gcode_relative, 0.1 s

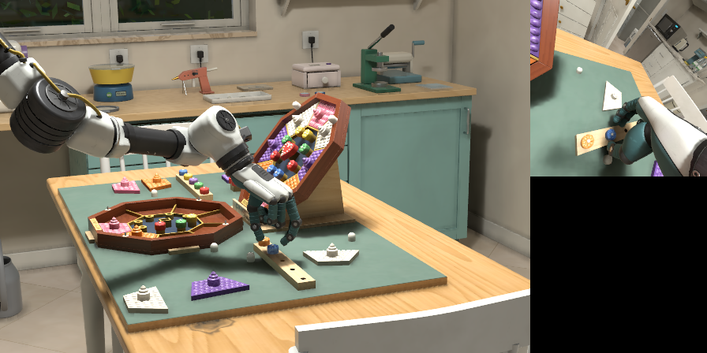R 344 -651 842, 0 0 -100, 19 -98 0, 35, tips 15 22 124, 24 72 125, 6 72 126, -10 40 66, -21 39 60. Base. Camera -989 -1455 1331, 83 51 -24, 52 -85 -2

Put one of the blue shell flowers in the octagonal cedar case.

G91 G1 X-0.4 Y-0.4 Z-2.9 A0.0 B0.0 C0.0 S33.3
M100 (thumb) 0.0 2.7 0.0
M100 (index) 0.1 -2.3 -0.2
M100 (middle) 0.0 -3.0 0.0
